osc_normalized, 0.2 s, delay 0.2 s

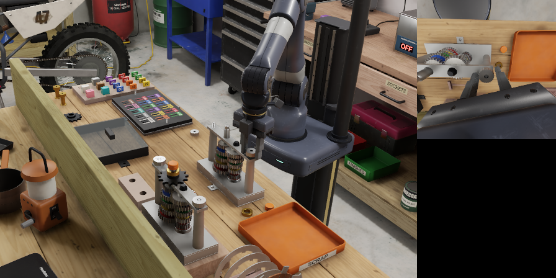R 426 182 171, -1 0 -100, -14 99 0, 40. Base. Camera 1420 1095 959, -59 -65 -49, -75 66 3

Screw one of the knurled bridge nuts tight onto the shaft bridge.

[0.000, 0.000, 0.000, -0.007, 0.001, 0.005, 1.00, 0.000, 0.000, 0.000]
